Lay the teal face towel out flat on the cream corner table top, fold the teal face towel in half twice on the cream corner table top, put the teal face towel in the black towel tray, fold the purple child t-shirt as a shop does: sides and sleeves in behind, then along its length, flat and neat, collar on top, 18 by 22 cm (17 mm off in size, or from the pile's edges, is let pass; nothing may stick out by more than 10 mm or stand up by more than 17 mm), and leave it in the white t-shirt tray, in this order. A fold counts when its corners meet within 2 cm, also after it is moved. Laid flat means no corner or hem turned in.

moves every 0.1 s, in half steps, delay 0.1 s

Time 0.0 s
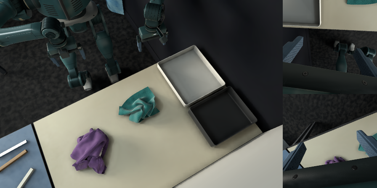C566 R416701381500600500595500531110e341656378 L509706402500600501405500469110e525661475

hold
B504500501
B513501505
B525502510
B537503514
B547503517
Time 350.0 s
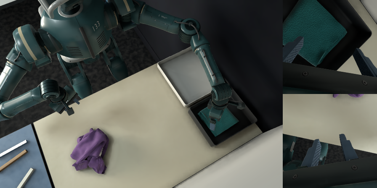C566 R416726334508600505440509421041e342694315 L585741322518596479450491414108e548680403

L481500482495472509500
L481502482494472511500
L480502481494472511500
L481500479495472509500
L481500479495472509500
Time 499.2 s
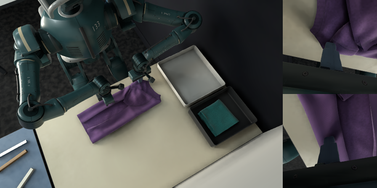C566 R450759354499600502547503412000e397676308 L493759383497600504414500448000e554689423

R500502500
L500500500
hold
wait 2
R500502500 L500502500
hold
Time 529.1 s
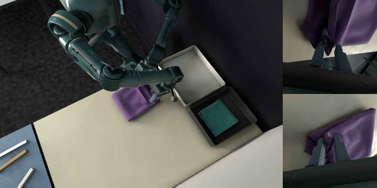C566 R510754351456587477427450453022e467677345 L491754381456587477427450453022e537704466

R511488506 L511490506500498497500
R515484510503500497500 L515486510501498496500
R517482511504500493505 L517482511504500493504
R518480510506500489500 L515480510506500489500
R514480509510500485512 L514482509508500484508
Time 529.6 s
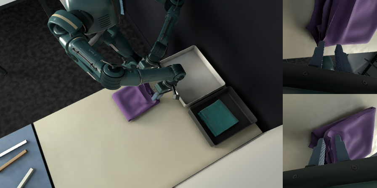C566 R513751353457588478426452452022e468675346 L494752383458588477427452452024e539701467

R506484505512500479500 L508484506512500479500
R503488503512500476518e459480468 L503488503515500476508
R503492500513502475500 L502492501513500475500
R502496501513500477504 L502494501512500476504
R500496500510500482500 L503498500510500482500
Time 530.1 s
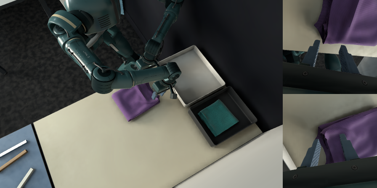C566 R515747355474596487419471448042e460671339 L496747385475596486419472448042e538692461

R500498500506500489500 L500500500506500489500
hold
L500500500
hold
hold
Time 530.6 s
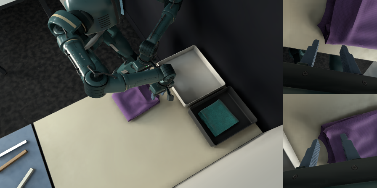C566 R515746355485599493417484447046e454671336 L496747385486599492417484447046e536689457

hold
R500508500 L500506500
R500516500498500499500 L497514500
R500524500 L497524500
R502528501 L497530500501500498500e497506497
R502532501501500498500 L498532499
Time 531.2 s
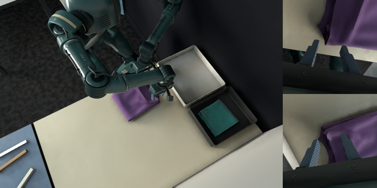C566 R515749355486599493417484447046e455673336 L496750385486599492417484447046e536690457

R502532501 L498532499
R502530501500500497500 L496532499
R500530503500500497503 L496530499
R499524502 L497524500
R500518500 L497518500
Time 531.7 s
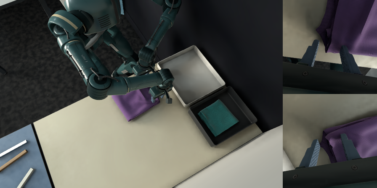C566 R515758355487599493416485447049e456677336 L495758384487599493417485447046e534694456

R502510501
hold
hold
hold
R500502500 L501502498
R500504500 L500504500
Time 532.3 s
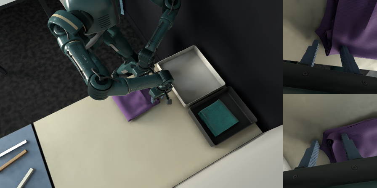C566 R516760355487599493416486447049e456678336 L495761384487599493417485447046e534695456

R498506499 L500506500
R498506499500500500497 L500506500
R500506500500500500508 L500504500503500500500
hold
R500504500 L500504500
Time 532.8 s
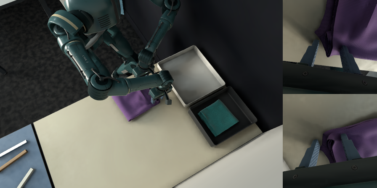C566 R515761355487599493416485447047e456679336 L494761384487599494417485446046e533696455

R500506500
L500504500
hold
L500506500
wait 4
R500506500500500500496 L500506500499500502497
R500506500500500503500
R499506502499500504495 L500506500499500504494
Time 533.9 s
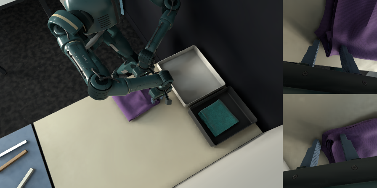C566 R515761355487599492416485447044e456679336 L495762384487599493417485446044e533696456

R499508502497500503500
R498508499499500504495 L500506500497502503496
R498508499499500504500 L500506500497502503500
R498506499498500506495 L500506500499500504495
R497508497498500506500 L500506500498500506500
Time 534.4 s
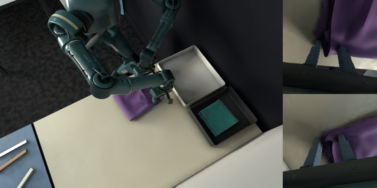C566 R516761356484598491417481447032e458679338 L495762384483598491417481447032e534697457

R498508499498500506495 L500506500498500506495
R498508499498500506500 L500508500498500506500
R497508497496500507494 L498508499496500507495
R497508497495500509500 L498506499496500507500
R498508499495500509495 L498506499497500510494
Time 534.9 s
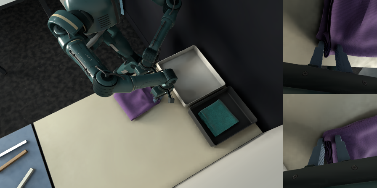C566 R516761356478597488418475448023e461679340 L495761384478597488419475448024e535699459

R498508499494500511500 L497506500495500512500
R498508499495500512494 L498506499494500511495
R496508499498500509500 L498508499495500509500
R496508499498500506494 L498508499498502506494
hold
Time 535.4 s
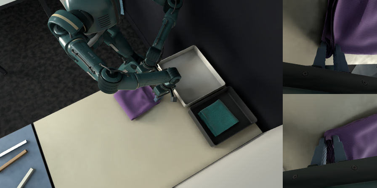C566 R516761356471594484421467449013e466680343 L495761385471594484421467449013e537701463

L497506497
L497506497500500500494
R498508499500502500494 L497506500500500500494
R498506499500502500494 L499506502
R498508499501500498495
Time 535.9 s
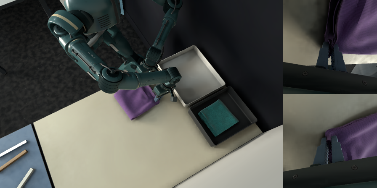C566 R515761356470594483421465450009e466680344 L495761384470594484421466449008e537701463

L498508499502500501500
R501508498
R501508498
hold
hold
L500506500
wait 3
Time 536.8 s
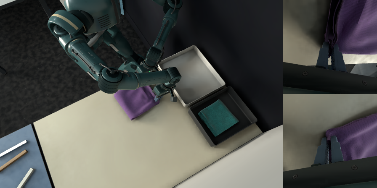C566 R516761356470594483421466449007e466680344 L495761384469594484421466449008e537702463

R500502500 L500500500
R500494500 L499494502501500498500
R500486500501500498500 L499486502503500497500
R500478500503500497500 L500478500503500497500
R501472498503500497500 L500472500501500496500
R501470498501500496500 L500470500501500496500
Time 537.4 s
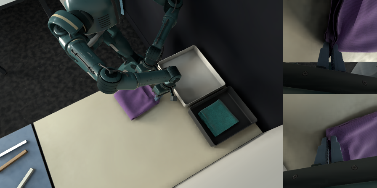C566 R515757356471595484420467449007e465678343 L495758384471595485421468448006e537700463

R502472501501500496500 L500472500503500497500
R502472501503500497500 L500472500503500497500
R500472500503500497500 L500472500503500497500
R500472500 L500472500503500497500
R500472500503500497500 L500474500501500496500
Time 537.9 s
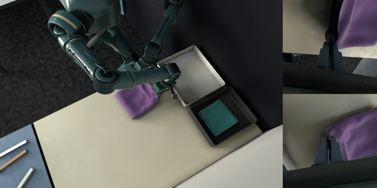C566 R516749356475596486419471448007e462673340 L495750384474596487420471448006e538695461

R500474500503500497500 L502474501
R500478500 L502478501501500498500
R503484500501500498500 L502484501501500498500
hold
R500498500
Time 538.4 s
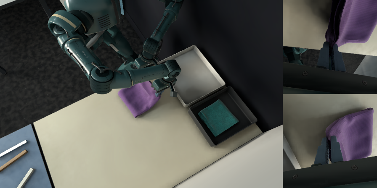C566 R516743356477597487419474448007e460670339 L495744385477597488419474448006e538691460

hold
hold
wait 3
R500490500 L500490500501500498500
R500478500500500497500 L500478500503500497500
R502464501501500496500 L500464500503500497500e498472490
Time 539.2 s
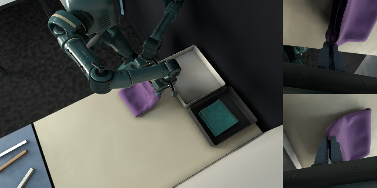C566 R516741356477597488419474448007e459670339 L495742385478597488419475447006e538690460

R503456503502500494500 L503456500502502494500e498466490
R506454502504502495500 L506452502502502494500e499466494
R507454501504502495500 L507452504504500495500e500468497
R509452502504500493500 L510452503505500494500
R509452502504500493500 L510454503504500493500
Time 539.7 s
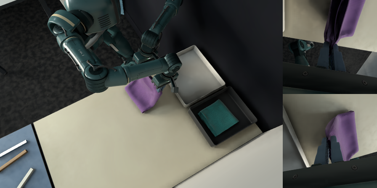C566 R517730356482598490417479448007e457665338 L496731385482598491417480448006e537682458

R510452503504500493500 L510454503504502493500
R515452504504500493500 L512452505504502493500
R515454504504502495500 L515454504504500493500
R516456506504502495500 L517456504504500493500
R521456507504500493500 L522456505504502493500
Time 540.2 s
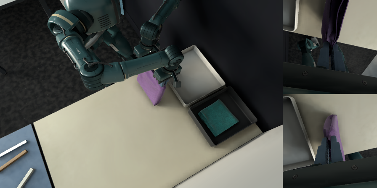C566 R521716357489599494416487448007e455660338 L500717386489599495416488447006e536673457

R523458506504500493500 L525458508504502493500
R526460509504502493500 L528460510505500494500
R529462509504502493500 L531462510505500494500
R534466510505500491500 L535466511505502491500
R537474512505500491500 L538472513503502490500e501472514
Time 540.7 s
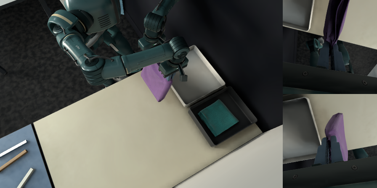C566 R528705359496600498415495448007e457656341 L508705388496600499415496448006e536666458

R543480514505502488500 L543480514505502488500
R547488515506502487500 L547488515507502488500
R547492515507502485500 L550492515509502486500e500474513
R547496515507502485500 L550494518507502485500e499466514
R547496515507502485500 L549494520507502485500e499472514
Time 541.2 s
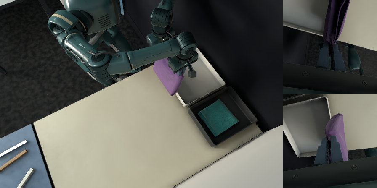C566 R539701363506600503414507449007e462655346 L519701392506600504414507450006e536659461

R547496518509502486500 L549496520509502486500e497474513
R546496517509502486500 L550496518509502486500e495472512
R547498518507502485500 L550496518507502485500e498478512
R547500518507502485500 L549498520507500485500e501488511
R547500518508502484500 L547500521510500485500
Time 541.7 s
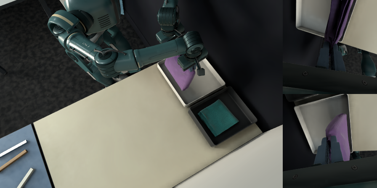C566 R553700368521597511415523452007e468658350 L534700398521597511415524453006e535652465

R547500518508502484500 L547502521510502485500
R546504520508502484500 L546504520507502485500
R546508523508500484500 L547506521507502485500
R546508520509500486500 L547508521508500484500
R544510519509502486500 L547512521510500485500
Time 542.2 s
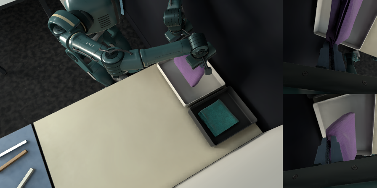C566 R566701374535592518419539456007e473661354 L547701404535592518419539456006e537651468

R546514520508502484500 L545514521509502486500
R545516521508500484500 L545514521507502485500
R540514520507500485500 L542514522507500485500e502496507
R533512517506500487500 L533512517507500488500
R522510511505502491500 L522508511505500491500
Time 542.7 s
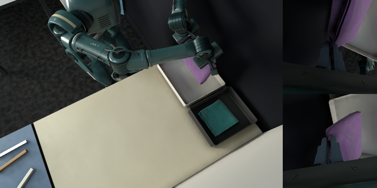C566 R578704379547585525425553460007e478667358 L560705409547585525425553461006e538652470

R512506505 L512506505
R505500504501500498500
hold
R498500499
hold
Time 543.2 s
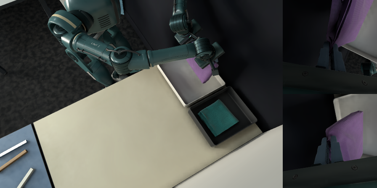C566 R580705380549583526427556461007e479669360 L562706410549583526427556461006e538652471

hold
hold
hold
hold
hold
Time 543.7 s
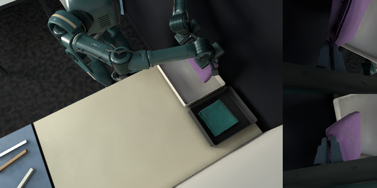C566 R580706380549583526427556461007e479669359 L562706410549583526427556461006e538652471

hold
hold
hold
hold
hold
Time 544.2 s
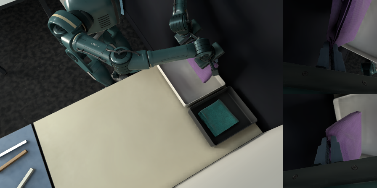C566 R580705380549583526427556461007e479669359 L562706410549583526427556461006e538652471

hold
hold
hold
hold
R506500502501500498500 L505500504503500497500
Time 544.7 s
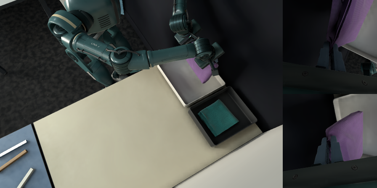C566 R580705380549583526427556461007e479669359 L562706410549583526427556461006e538652471

R511500506502500494500 L509500508502500494500
R516502508504500493500 L517502511504500493500
R521504509505500491500 L521504512504500493500
R523508513505500491500 L523506513505500491500
R523508513506500489500 L523508513505500491500
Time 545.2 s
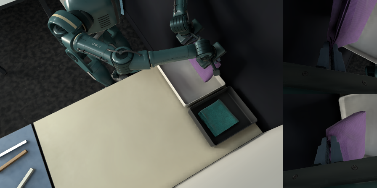C566 R584706382554579528430561463006e480671361 L566707413554579529430561463006e539652471

R521506512506500489500 L520508514505500491500
R521508509505500491500 L520510514505500491500
R522510511505500491500 L521510512506500489500
R521510512505500491500 L520510511505500491500
R520512511505500491500 L520512511505500491500
